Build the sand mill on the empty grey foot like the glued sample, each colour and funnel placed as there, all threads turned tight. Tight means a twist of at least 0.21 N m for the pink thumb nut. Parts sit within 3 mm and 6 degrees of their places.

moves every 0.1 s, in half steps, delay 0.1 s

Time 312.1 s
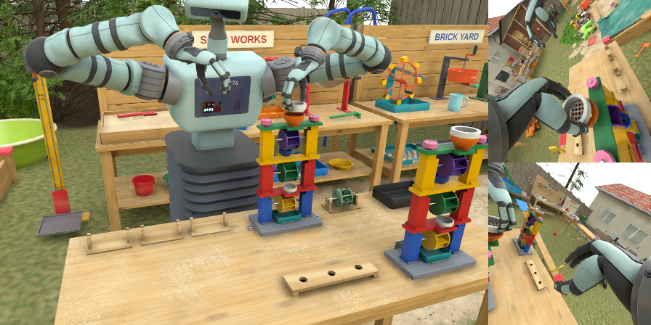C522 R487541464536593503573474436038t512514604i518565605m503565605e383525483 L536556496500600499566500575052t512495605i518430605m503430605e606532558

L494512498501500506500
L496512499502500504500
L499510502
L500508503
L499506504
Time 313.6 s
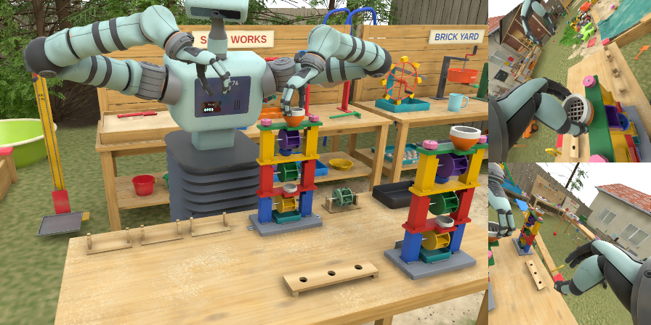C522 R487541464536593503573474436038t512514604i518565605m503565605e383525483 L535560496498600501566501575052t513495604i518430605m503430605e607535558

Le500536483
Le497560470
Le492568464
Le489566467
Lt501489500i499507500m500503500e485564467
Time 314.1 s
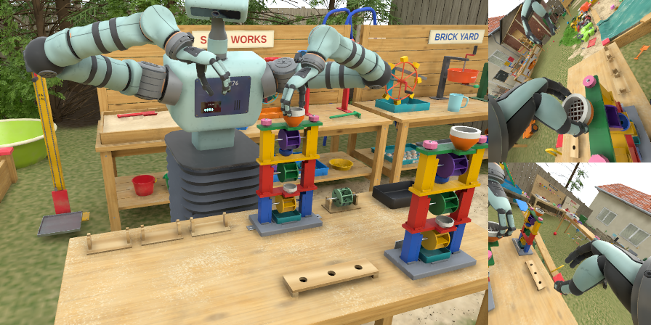C522 R487541464536593503573474436038t512514604i518565605m503565605e383525483 L535560496498600501566501575052t513495604i518430605m503430605e606545553

Lt500496500i500502500m500501500
L500496503t500501500i500499500m500499500e496514492
Lt500501500i500499500m500499500e496506495
L498494503t500502500i500498500m500498500
Lt500502500i500498500m500497500
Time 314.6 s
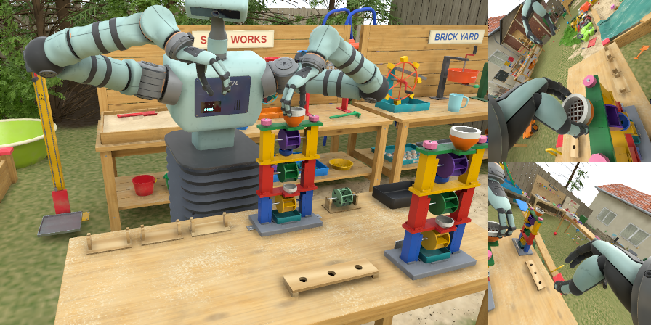C522 R487541464536593503573474436038t512514604i518565605m503565605e382525483 L535560496498600501566501575056t513497604i518428605m503429605e604554548

L499496502t500505500i500493500m500493500
L502494501i500493500m500493500
L500488503t500502500
L500472503
L505456504499500502500
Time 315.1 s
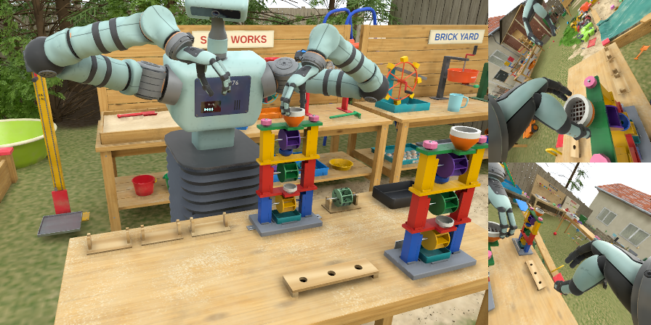C522 R487541464536593503573474436038t512514604i518565605m503565605e383525483 L535558496498600501566501575068t513502604i518421605m503421605e604552548

L528446516501494508500
L555442530504486515500
L572450541504482518500e531490580
L581462545503482520500e528506587
L586468546503480522500e522518591
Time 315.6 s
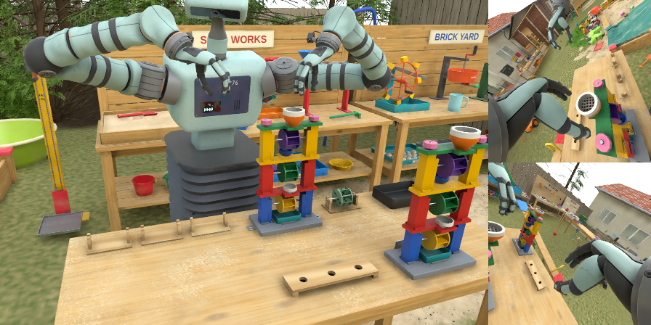C522 R487541464536593503573474436038t512514604i518565605m503565605e382525483 L545545501488599502559506580068t513501604i518420605m503421605e609546559

L587470547503480522500e515518591
L588478545502480524500
L589490541501480526500
L588508532499480524500e498550560
L588528522499480524500e494570542
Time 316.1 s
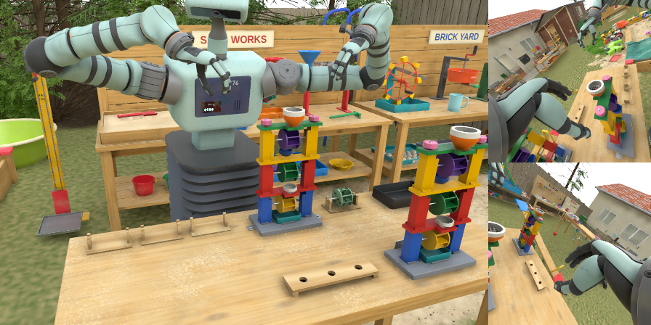C522 R487541464536593503573474436038t512514604i518565605m503565605e382525483 L569539513465594498540517590068t513501604i518420605m503421605e612551585

L579548511498482523500e489580529
L566562501497484520500e486582519
L545558496499488514500e486564509
L525542496500492507500
L508520499500496503500
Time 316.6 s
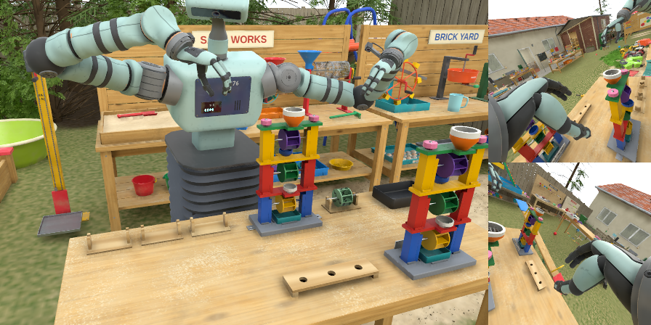C522 R487541464536593503573474436038t512514604i518565605m503565605e383525482 L588551515447584489521526594068t513501604i518420605m503421605e609571593

L502506501
hold
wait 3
L497496500
hold
L496498502
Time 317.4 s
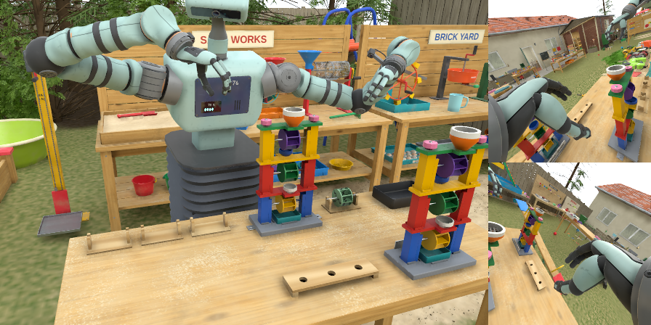C522 R487541464536593503573474436038t512514604i518565605m503565605e383525482 L589554514446584488520526595068t513501604i518420605m503421605e608574593

L496498502
hold
hold
hold
hold
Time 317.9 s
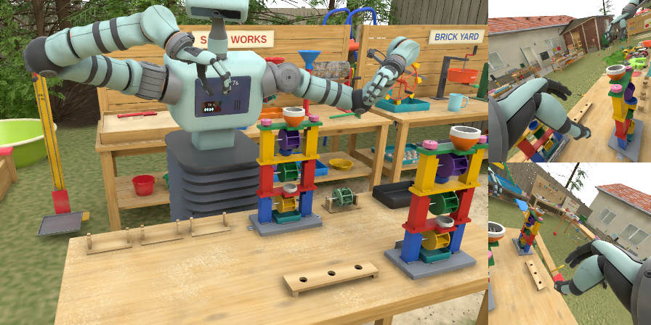C522 R487541464536593503573474436038t512514604i518565605m503565605e383525482 L589555514446584488519526595068t513501604i518420605m503421605e608574593

hold
hold
hold
hold
hold
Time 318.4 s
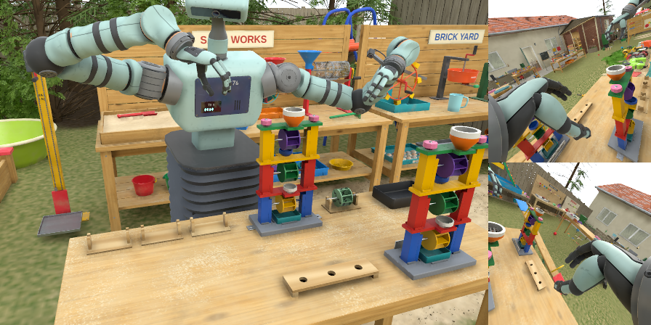C522 R487541464536593503573474436038t512514604i518565605m503565605e383525482 L589555514446584488519526595068t513501604i518420605m503421605e608574593

done
